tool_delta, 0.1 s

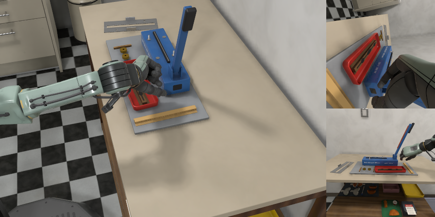R -16 743 866, 67 71 22, -29 -3 96, 11, tips 20 35 148, 21 78 150, 8 53 90, -13 48 79. Camera 838, -1 69 72, 100 1 0

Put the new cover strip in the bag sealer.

R511472512495493493500t500500500i500500500m500500500r500500500
